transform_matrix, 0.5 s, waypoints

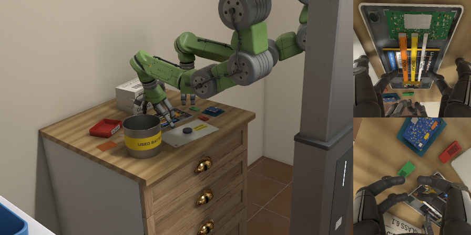R 486 -3 930, 0 0 -100, -63 77 0, 19, tips 19 -19 130, 18 16 129, -18 17 130, -18 -16 129. L 510 133 913, -2 -27 -96, 99 -13 1, 126, tips 19 90 138, 18 -90 139, -18 -38 147, -18 43 148. Base. Camera -632 1231 1628, 63 -65 -41, -74 -67 -6
right matrix: -0.774 -0.633 0.004 0.486 -0.633 0.774 0.001 -0.003 -0.004 -0.002 -1.000 0.930; gripper: 0.019; thumb: 0.019 -0.019 0.130; index: 0.018 0.016 0.129; middle: -0.018 0.017 0.130; ring: -0.018 -0.016 0.129
left matrix: 0.132 0.991 -0.024 0.510 0.953 -0.133 -0.272 0.133 -0.273 0.013 -0.962 0.913; gripper: 0.126; thumb: 0.019 0.090 0.138; index: 0.018 -0.090 0.139; middle: -0.018 -0.038 0.147; ring: -0.018 0.043 0.148
base: 0.000 0.000 0.000

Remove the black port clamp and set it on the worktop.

right matrix: -0.629 -0.778 -0.003 0.489 -0.778 0.629 0.000 0.002 0.002 0.002 -1.000 0.930; gripper: 0.023; thumb: 0.019 -0.020 0.131; index: 0.018 0.020 0.131; middle: -0.018 0.020 0.131; ring: -0.018 -0.019 0.131
left matrix: 0.130 0.991 -0.024 0.506 0.959 -0.132 -0.252 0.132 -0.253 0.010 -0.967 0.892; middle: -0.018 -0.030 0.149; ring: -0.018 0.044 0.149
